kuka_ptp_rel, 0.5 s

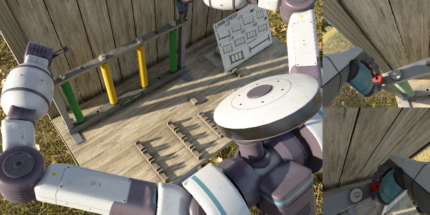R joints 146 43 -119 83 74 -77 85, 897 -364 399, 0 0 -100, 71 -70 0, 24, tips 20 32 153, 34 76 154, 8 77 154. L joints 142 50 -112 84 78 -63 50, 897 360 405, 0 1 -100, -98 -19 0, 24, tips 21 -35 153, 33 -81 154, 8 -78 154. Torso joints 424. Base. Camera -99 435 1326, 51 -33 -80, -58 -81 -4

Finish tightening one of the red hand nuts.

R: PTP_REL {A1 -0.99, A2 -3.65, A3 -0.06, A4 -3.79, A5 1.45, A6 -8.29, A7 11.58}
R: GRIP(9.9)
R: SET_thumb({thumb_x -0.7, thumb_y -6.3, thumb_z 3.0})
R: SET_index({index_x 0.4, index_y 3.6, index_z 1.8})
R: SET_middle({middle_x 0.4, middle_y 3.3, middle_z 2.0})
L: GRIP(8.7)
